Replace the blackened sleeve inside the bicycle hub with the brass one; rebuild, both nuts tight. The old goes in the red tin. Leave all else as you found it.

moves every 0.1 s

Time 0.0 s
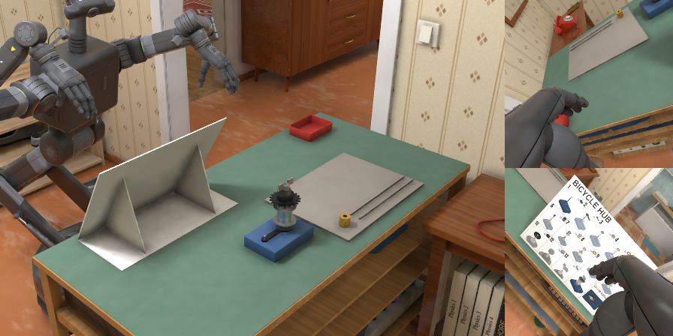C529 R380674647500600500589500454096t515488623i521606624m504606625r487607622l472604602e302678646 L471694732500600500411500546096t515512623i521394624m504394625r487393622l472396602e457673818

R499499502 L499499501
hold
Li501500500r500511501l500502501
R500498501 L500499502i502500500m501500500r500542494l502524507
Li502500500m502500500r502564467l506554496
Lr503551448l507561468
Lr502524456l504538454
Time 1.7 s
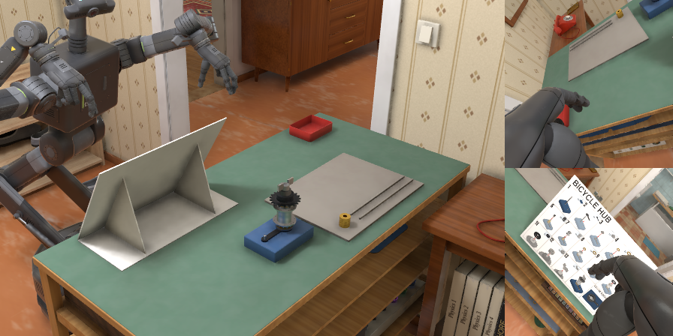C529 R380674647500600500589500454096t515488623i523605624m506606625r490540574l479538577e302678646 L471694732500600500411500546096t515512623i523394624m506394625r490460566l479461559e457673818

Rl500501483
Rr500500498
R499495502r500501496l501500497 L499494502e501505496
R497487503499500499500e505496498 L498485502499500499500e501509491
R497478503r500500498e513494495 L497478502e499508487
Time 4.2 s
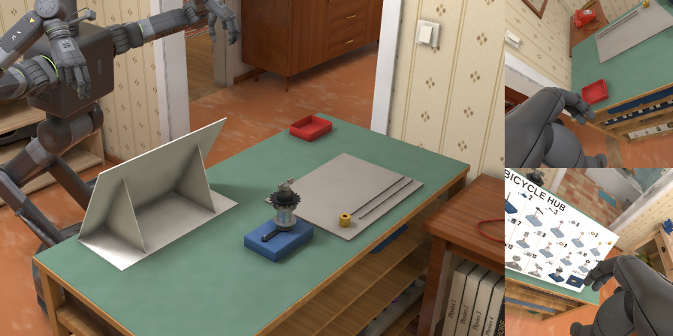C529 R384662650500600500551500414052t516515624i524582625m506582625r490540566l479539559e311658646 L476668782500600500411500546044t515481624i523423625m506422625r490460565l479461559e447667856

R503499503500516500500t499494500m500502500l500500501e501478508 L503486552t500506500i500497500m500498500r500500501l500500501
R503499503500516500500t499491500e501477509 L504485551
R503499503500516500500e502476510 L504485551
R502498502500512500500r500500499 L502489538
R500498501500506500500 L501494518
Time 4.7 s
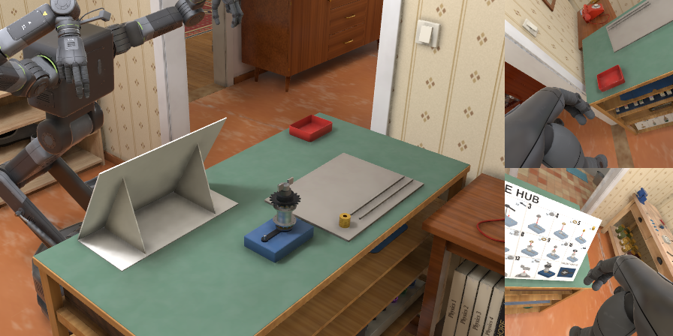C529 R386661651500600500526500403060t515510624i524584626m506584625r490540567l479539560e312647651 L478662808500600499411500546051t515486624i523420625m506420625r490460566l479461560e439669871

L500498503
hold
hold
hold
L499499500
R499499501 L499498500
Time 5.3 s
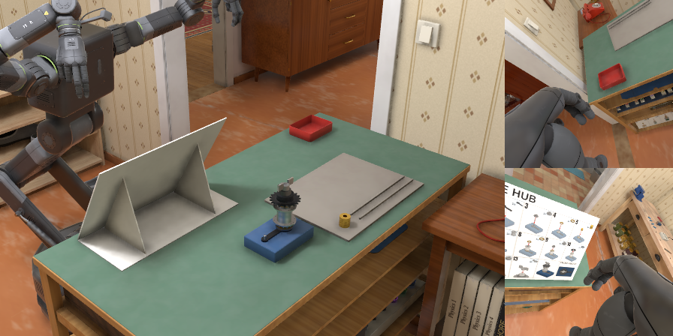C529 R385661651500600500525500403060t515509624i524584626m506584625r490540566l479539560e313647651 L478661809500600500411500546052t515486624i523420625m506420625r490460566l479461560e439669871

Re498497502
R499499500
L499499500
hold
hold
B500497501
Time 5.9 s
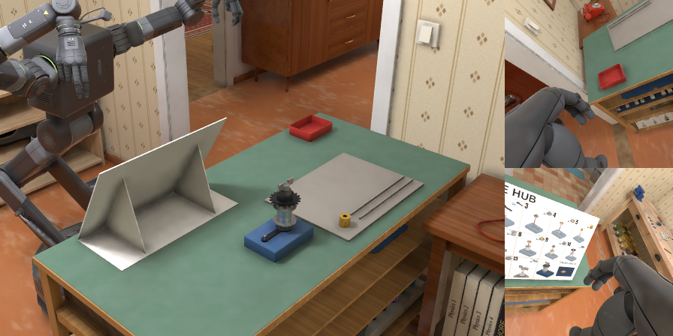C529 R385661651500600500525500403060t515509624i524584626m506584625r490540566l479539560e312646651 L478661809500600500411500546052t515486624i523420625m506420625r490460566l479461560e439669871

B499491503
B498484505
R497500497 B498479507
B498473508
B497467510
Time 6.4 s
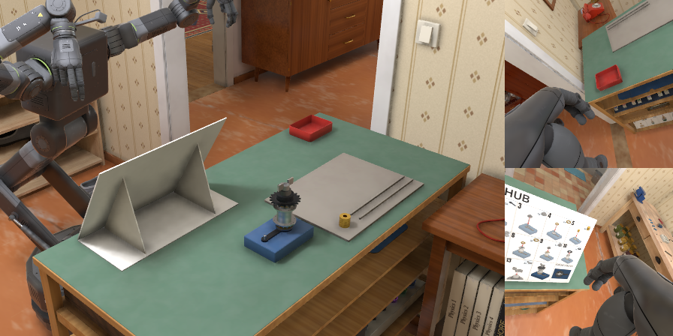C529 R383661644500600500527500404060t515509624i524584626m506584625r490540566l479539560e309646643 L472661804500600500410500544052t515486624i523420625m506420625r490460566l479461560e432669865

B497462512
B497458514
B496452515
B496448516
B496444518
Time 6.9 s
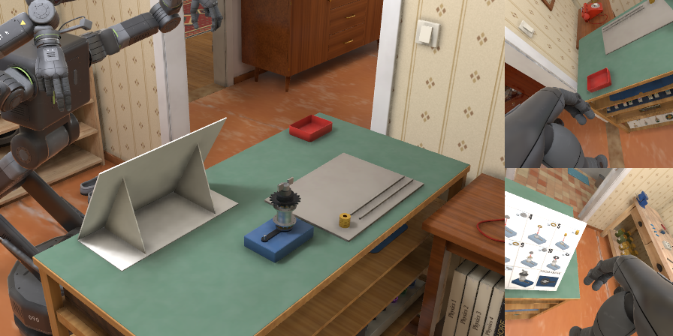C529 R378661626500600500532500405060t515509624i524584626m506584625r490540566l479539560e304646621 L458661790500600500408500539052t515486624i523420625m506420625r490460566l479461560e415669849

B495441519
B495437520
B495435520
B495433521
B495432522
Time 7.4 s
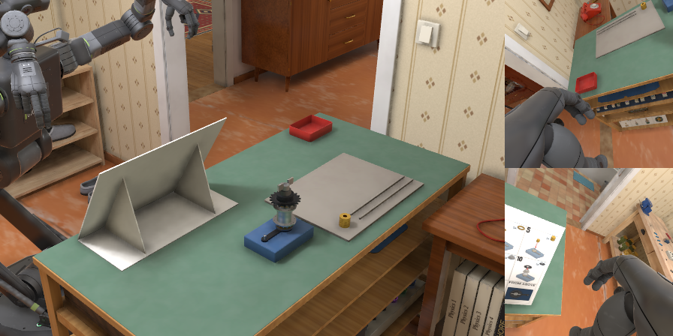C529 R371661599500600500539500408060t515509624i524584626m506584625r490540566l479539560e299646588 L439661769500600500405500532052t515486624i523420625m506420625r490460566l479461560e391669825

B495431522
B495430522
B495429523
B495431522
B494431522
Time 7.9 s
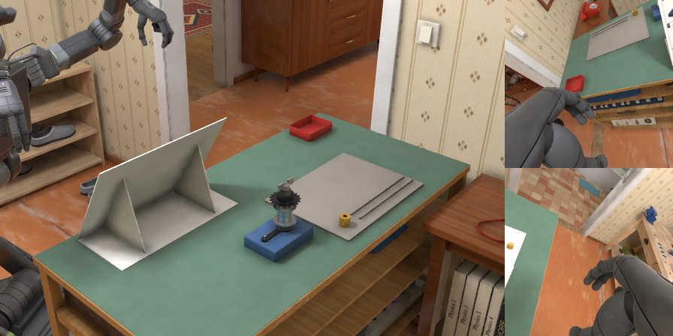C529 R367661569500600500547500412060t515509624i524584626m506584625r490540566l479539560e296646552 L420661744500600500403500523052t515486624i523420625m506420625r490460566l479461560e368669796

B495433521
B495434521
B495438520
B495439519
B496444518
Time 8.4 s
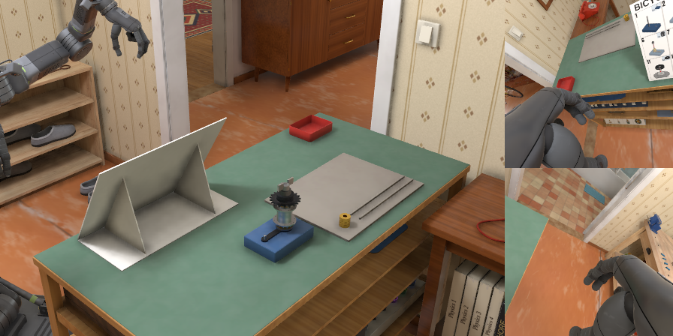C529 R365661541500600500553500416060t515509624i524584626m506584625r490540566l479539560e296646519 L404661720500600500401500516052t515486624i523420625m506420625r490460566l479461560e348669767

B496447517
B496452515
B497457513
B497461512
B497467511
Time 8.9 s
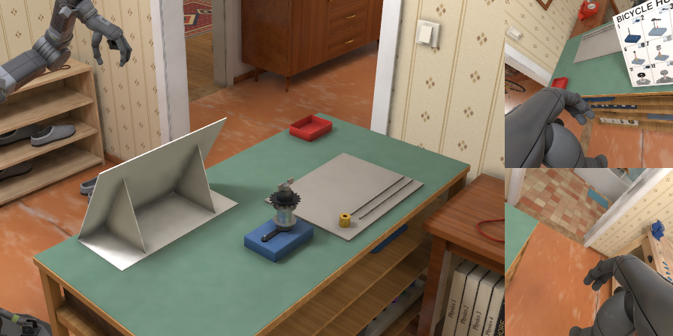C529 R366661522500600500558500418060t515509624i524584626m506584625r490540566l479539560e297646495 L395661702500600500401500511052t515486624i523420625m506420625r490460566l479461560e336669746

B497472509
B498478507
B499484505
B499490503
B499495502
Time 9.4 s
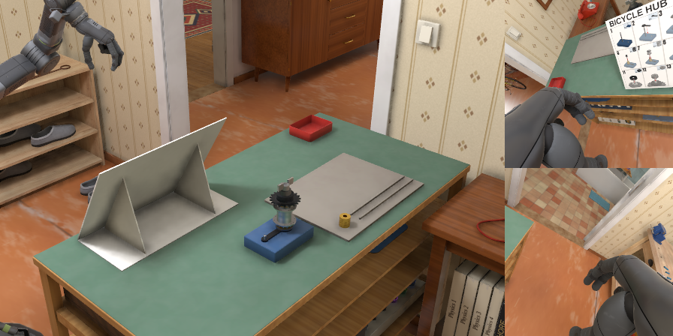C529 R366661512500600500560500420060t515509624i524584626m506584625r490540566l479539560e299646484 L391661693500600500400500508052t515486624i523420625m506420625r490460566l479461560e331669736

B500495504
B501489509
B501481515
B501471522
B502463529
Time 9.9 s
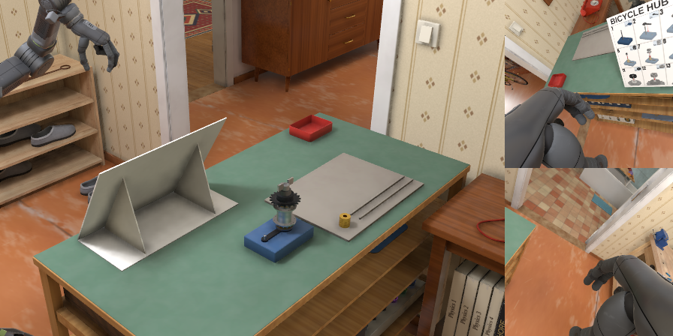C529 R370661510500600500564500423060t515509624i524584626m506584625r490540566l479539560e304647477 L387662691500600499400500503052t515486624i523420625m506420625r490460566l479461560e325669730

B503456535
B504450539
B504445543
B504440547
B505437549
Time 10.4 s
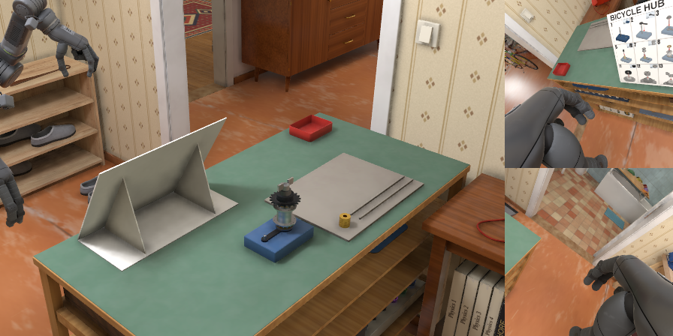C529 R386661497500600500575500434060t515509624i524584626m506584625r490540566l479539560e325646455 L374661679500600500401500488052t515486624i523420625m506420625r490460566l479461560e307669708

B506436551
B506434552
B505434552
B505435551
B505439548
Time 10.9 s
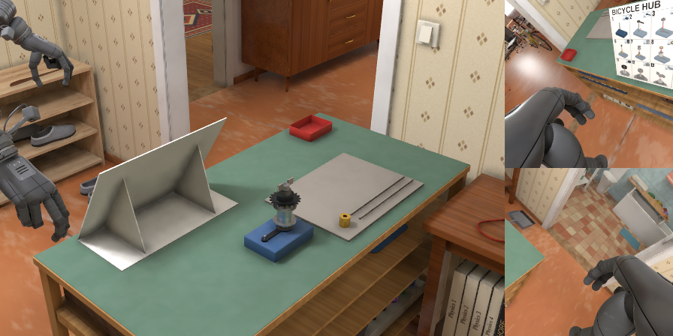C529 R409661484500600500586500450060t515509624i524584626m506584625r490540566l479539560e357646432 L361661660500600500405500468052t515486624i523420625m506420625r490460566l479461560e289669677

B504442545
B504446542
B503453538
B503459532
B502466527
